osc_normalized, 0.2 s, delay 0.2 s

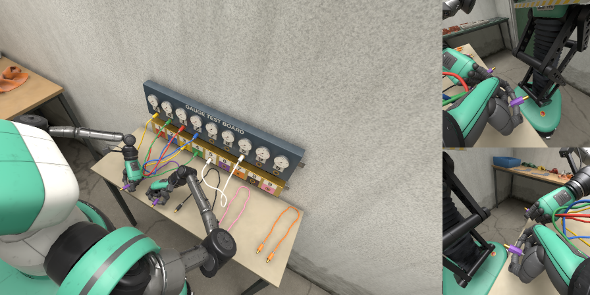R 310 7 38, -47 -7 -88, -15 99 0, 4, tips 18 32 107, 18 59 108, 6 44 67, -10 42 59, -22 40 53. L 297 161 40, -43 16 -89, 32 95 1, 2, tips 17 -35 105, 18 -60 106, 7 -45 63, -10 -43 55, -22 -42 51. Base. Camera 45 -386 967, 58 26 -77, 50 -86 8

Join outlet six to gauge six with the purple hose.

[0.000, 0.000, 0.000, 0.000, 0.000, 0.000, 1.00, 0.000, 0.014, -0.007, 0.001, -0.008, -0.002, 0.000, 0.006, -0.013, 0.006, 0.000, -0.011, -0.005, 0.006, -0.005, 0.000, 0.000, 0.000, 0.000, 0.000, 0.000, 1.00, 0.003, 0.007, -0.001, -0.001, -0.006, 0.001, 0.000, 0.000, 0.000, 0.000, 0.000, 0.000, 0.000, 0.000, 0.000, 0.000, 0.000, 0.000]
